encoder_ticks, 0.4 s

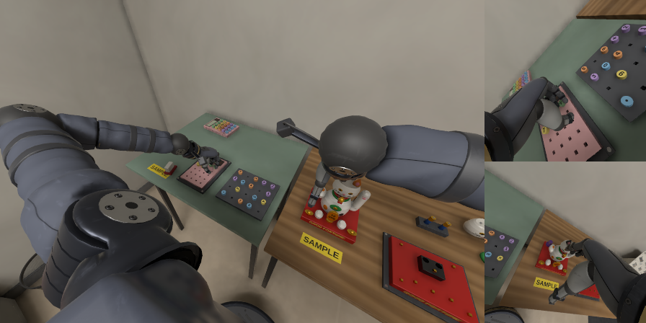R joints 107 5 -90 110 -109 95 -76, 433 85 270, 0 0 -100, 100 0 0, 96, tips 15 -12 123, 21 106 124, 4 106 125, -13 107 122, -28 104 102. L joints 48 100 -81 110 65 -21 27, 412 504 53, 2 0 -100, -100 1 -2, 12, tips 15 -27 124, 15 -66 125, 6 -43 73, -10 -39 64, -21 -39 59. Torso joints 685. Base. Camera 111 56 601, 53 49 -69, 67 -74 0
3263,2107,1028,3300,802,3133,1182,96,15,-12,123,21,106,124,4,106,125,-13,107,122,-28,104,102,2594,3185,1131,3297,2791,1808,2359,12,15,-27,124,15,-66,125,6,-43,73,-10,-39,64,-21,-39,59,685,0,0,2048

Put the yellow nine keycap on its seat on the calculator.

3263,2108,1028,3300,802,3133,1181,96,15,-12,123,21,106,124,4,106,125,-13,107,122,-28,104,102,2661,3140,1083,3425,2443,1591,2851,13,15,-27,124,15,-66,125,6,-43,74,-10,-40,66,-21,-39,59,685,0,0,2048
